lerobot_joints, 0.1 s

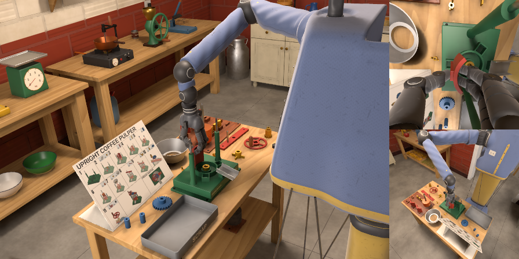R joints 94 39 -117 114 -67 -5 -14, 647 -199 146, -3 -1 -100, -100 6 3, 11, tips 0 -17 176, 15 16 178, -15 16 177. Torso joints 802. Base. Camera -177 1094 1057, 47 -75 -47, -86 -50 -6
{"j1.pos": 94.1, "j2.pos": 38.6, "j3.pos": -117.3, "j4.pos": 113.5, "j5.pos": -67.3, "j6.pos": -5.3, "j7.pos": -13.9, "grip.pos": 7, "thumb_x.pos": 0.0, "thumb_y.pos": -17.4, "thumb_z.pos": 175.6, "index_x.pos": 15.2, "index_y.pos": 15.7, "index_z.pos": 177.8, "middle_x.pos": -15.2, "middle_y.pos": 16.1, "middle_z.pos": 177.4, "t1.pos": 801.9, "forward.pos": 0.0, "left.pos": 0.0, "turn_left.pos": 0.0}

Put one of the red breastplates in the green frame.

{"j1.pos": 94.1, "j2.pos": 38.5, "j3.pos": -117.3, "j4.pos": 113.5, "j5.pos": -67.3, "j6.pos": -5.2, "j7.pos": -13.9, "grip.pos": 5, "thumb_x.pos": 0.0, "thumb_y.pos": -19.0, "thumb_z.pos": 175.6, "index_x.pos": 15.2, "index_y.pos": 15.8, "index_z.pos": 177.8, "middle_x.pos": -15.2, "middle_y.pos": 16.1, "middle_z.pos": 177.4, "t1.pos": 801.8, "forward.pos": 0.0, "left.pos": 0.0, "turn_left.pos": 0.0}
